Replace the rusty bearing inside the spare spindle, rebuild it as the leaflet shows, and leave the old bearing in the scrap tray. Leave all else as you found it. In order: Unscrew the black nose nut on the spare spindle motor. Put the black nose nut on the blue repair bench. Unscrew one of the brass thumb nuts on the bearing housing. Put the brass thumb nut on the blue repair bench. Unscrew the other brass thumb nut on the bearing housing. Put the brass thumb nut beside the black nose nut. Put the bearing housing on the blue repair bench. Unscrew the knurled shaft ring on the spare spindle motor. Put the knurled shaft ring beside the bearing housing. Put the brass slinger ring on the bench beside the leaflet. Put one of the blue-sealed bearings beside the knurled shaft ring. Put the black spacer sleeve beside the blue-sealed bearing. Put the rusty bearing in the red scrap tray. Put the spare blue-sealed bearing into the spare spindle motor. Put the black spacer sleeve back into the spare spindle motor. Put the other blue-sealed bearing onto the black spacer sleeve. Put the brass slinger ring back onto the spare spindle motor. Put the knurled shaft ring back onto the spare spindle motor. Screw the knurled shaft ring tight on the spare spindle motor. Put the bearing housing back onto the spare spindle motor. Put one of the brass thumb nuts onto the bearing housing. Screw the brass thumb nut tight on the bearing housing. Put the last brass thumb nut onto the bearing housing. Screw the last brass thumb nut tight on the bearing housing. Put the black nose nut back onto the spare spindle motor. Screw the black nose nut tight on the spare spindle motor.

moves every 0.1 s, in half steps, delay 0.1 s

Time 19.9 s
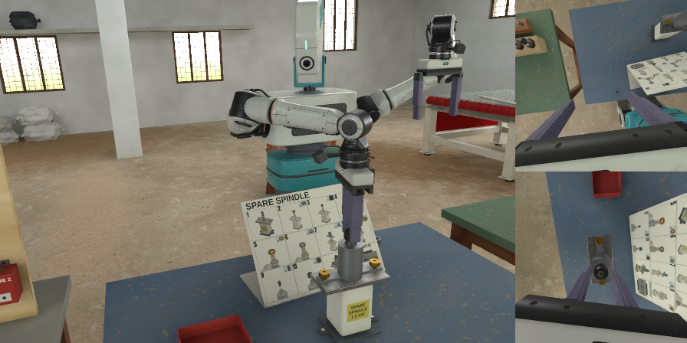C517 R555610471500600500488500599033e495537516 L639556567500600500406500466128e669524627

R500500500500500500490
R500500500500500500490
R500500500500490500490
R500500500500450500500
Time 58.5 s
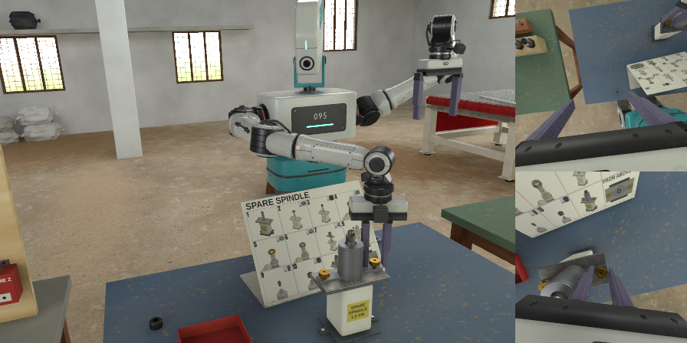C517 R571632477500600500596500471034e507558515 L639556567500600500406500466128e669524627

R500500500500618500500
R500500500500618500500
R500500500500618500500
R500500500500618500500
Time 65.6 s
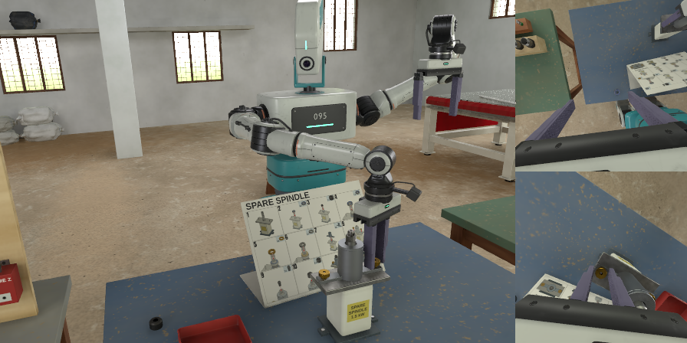C517 R571632477500600500412500453035e507557515 L639556567500600500406500466128e669524627

R500500500499618498500
R500500500500618500500e501486502
R500498500500618500500
R500498500500618500500
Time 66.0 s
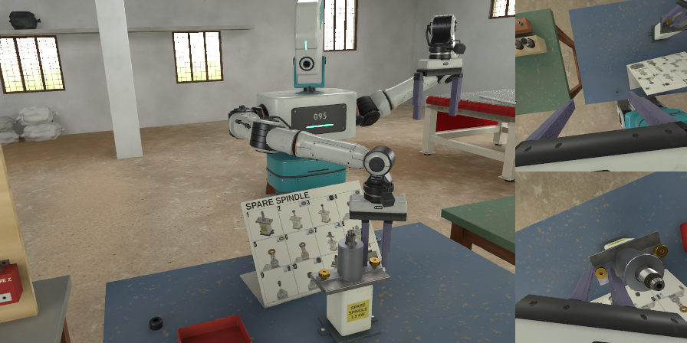C517 R571632477500600500408500539035e507555515 L639557567500600500406500466128e669524627

R500500500500618500500
R499500498500618500500
R500500500500610500465
R500500500500570500500
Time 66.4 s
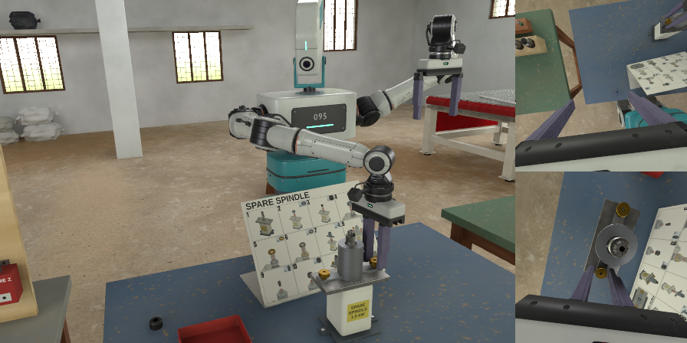C517 R571632477500600500471500596035e507554515 L639556567500600500406500466128e669524627

hold
hold
R500500500500500500500
hold
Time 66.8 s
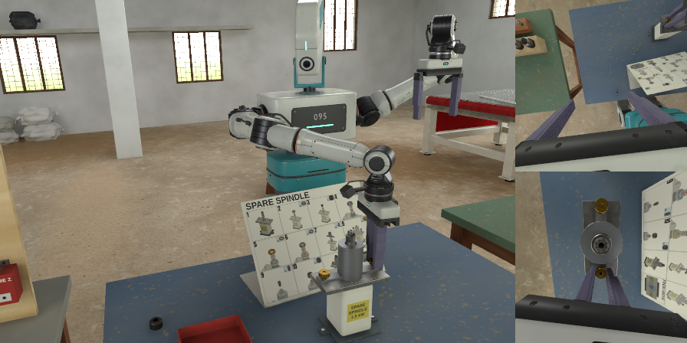C517 R571632477500600500482500598024e507554515 L639556567500600500406500466128e669524627

R500500500500492500500
R500500500500450500500
R500500500500406500500
R500500500500386500500
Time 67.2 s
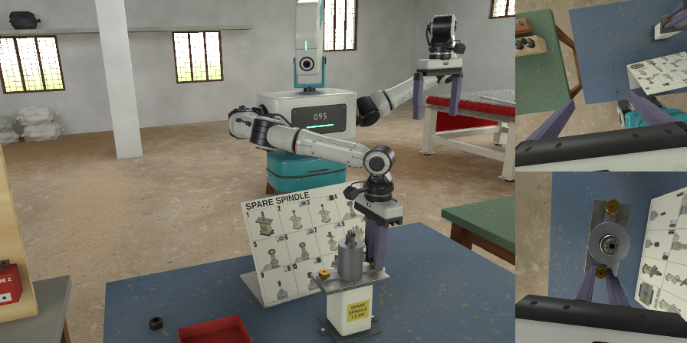C517 R571632477500600500448500585024e507554515 L639556567500600500406500466128e669524627

R500500500500382500500
R500500500500382500500
R500500500500382500500
R500500500500380500500
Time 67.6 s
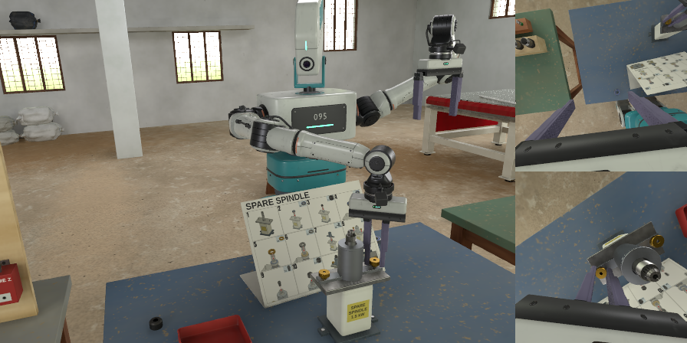C517 R571632477500600500401500513024e507556515 L639556567500600500406500466128e669524627

R500500500500380500500
R500500500500382500500
R500500500500382500500
R500500500500382500500
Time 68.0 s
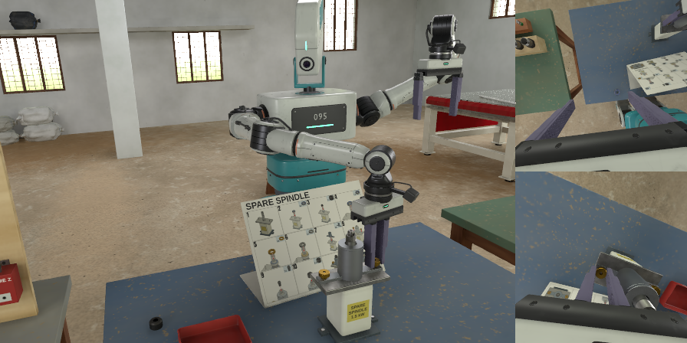C517 R571632477500600500428500430024e507557515 L639556567500600500406500466128e669524627

R500500500500382500500
R500500500500382500500
R500500500500380500500
R500500500500380500500
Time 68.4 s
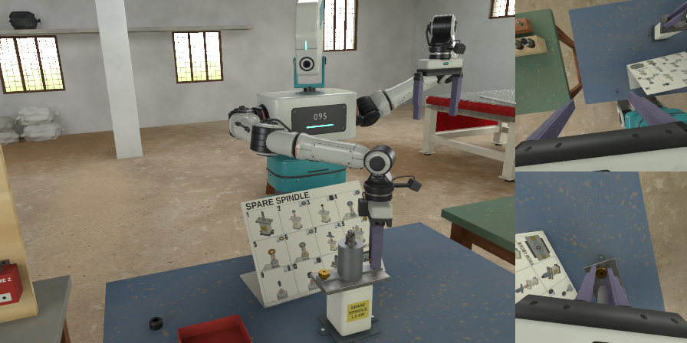C517 R571632477500600500510500401024e507558515 L639556567500600500406500466128e669524627

R500500500500382500500
R500500500500382500500
R500500500500382500500
R500498500500382500500
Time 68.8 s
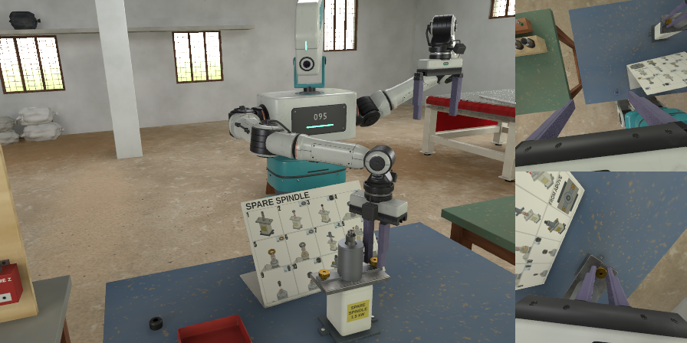C517 R571632477500600500584500446024e506558515 L639556567500600500406500466128e669524627

R500496500500382500500
R500494500500380500500
R500494500500390500500
R500496500500432500500
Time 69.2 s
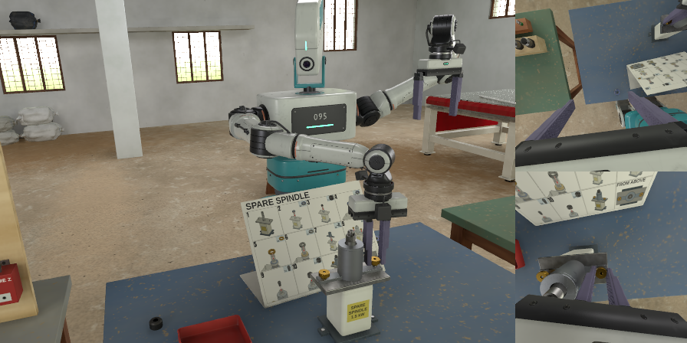C517 R571631477500600500596500529024e506559515 L639556567500600500406500466128e669524627

R500498500500476500500
R500500500
hold
R500498500
R500482500
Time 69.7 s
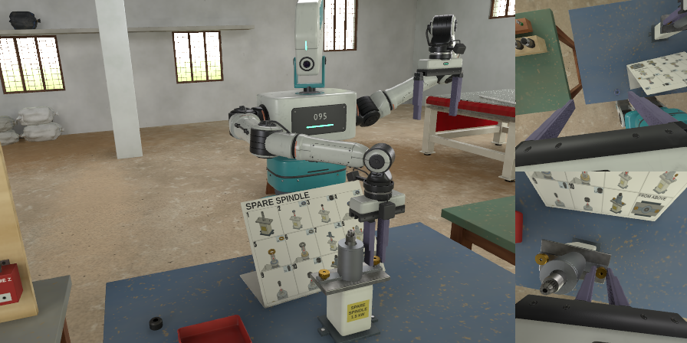C517 R571631477500600500592500539024e506559515 L639556567500600500406500466128e669524627

R500462500500504500500
R500436500500518500500
R500416500501530502500
R500400500501538502500e510440511
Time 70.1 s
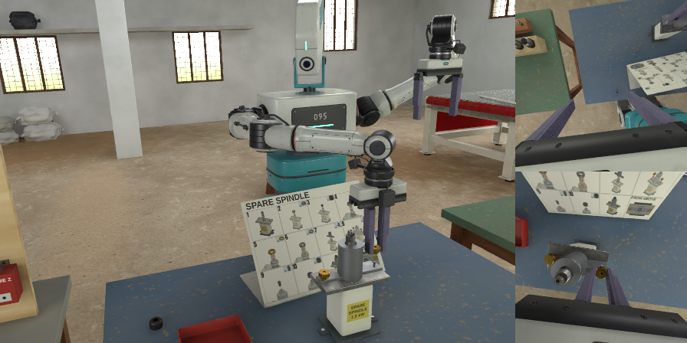C517 R571617477500600500596500528024e506552515 L639556567500600500406500466128e669524627

R498396501500540500500e510442509
R491406499500536500500e501452510
R478428497500530500500
R450450496500532500500
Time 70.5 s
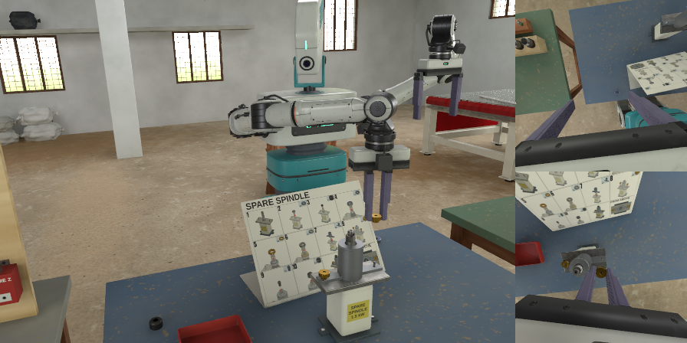C517 R569598477500600500600500501024e506541517 L639557567500600500406500466128e669524627

R421466498500536500500
R394486500502540499500
R382502507502544499500
R378516514503546501500
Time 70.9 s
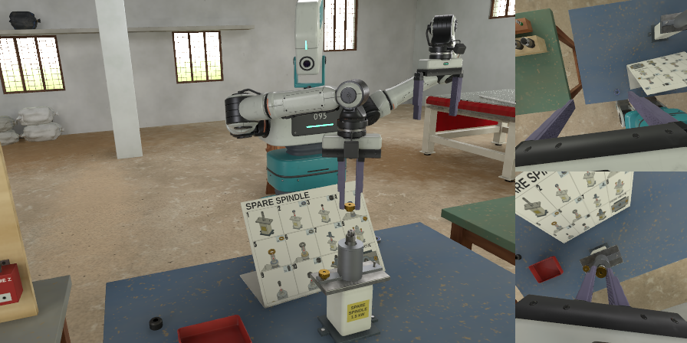C517 R548594477501600499596499471024e484539515 L639556567500600500406500466128e669524627

R378524521503548501500
R381532524503548501500
R383538528503548501500
R386544533503546501500
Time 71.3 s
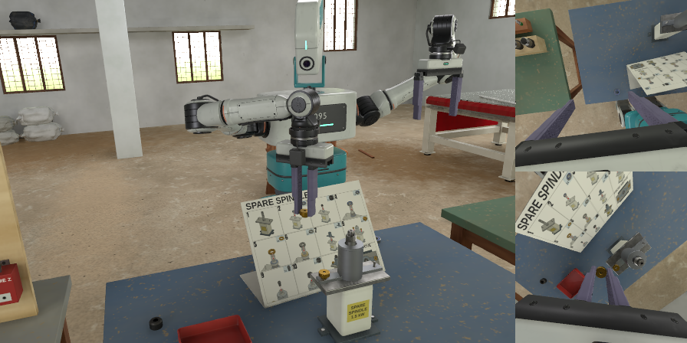C517 R522600482500600499579499438024e457543520 L639556567500600500406500466128e669524627

R388548537503546501500
R391552540501548502500
R394554541501548502500e408528565
R399556543502546499500e417528571
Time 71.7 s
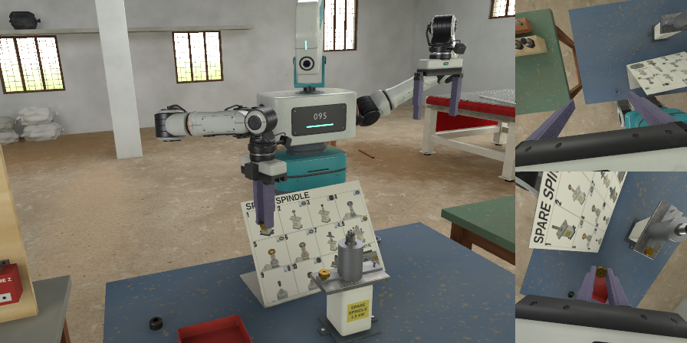C517 R498611490500600499552500414024e435550533 L639557567500600500406500466128e669524627

R401558545502546499500e423530577
R404564546501548502500
R409568548501548502500
R411572550500546500500
